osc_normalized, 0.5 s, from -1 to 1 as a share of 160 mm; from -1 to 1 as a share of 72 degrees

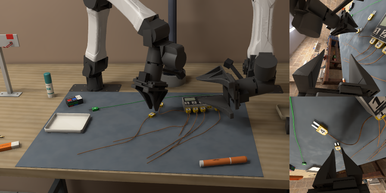R 259 -45 30, 31 -21 -93, 56 83 0, 22. L 300 105 116, 24 -96 -12, -11 10 -99, 75. Camera 1244 88 585, -88 -14 -46, -13 99 -6

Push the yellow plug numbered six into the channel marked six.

[0.000, 0.000, 0.000, 0.000, 0.000, 0.000, 0.42, 0.063, -0.049, 0.035, -0.068, 0.130, 0.054, -0.99]
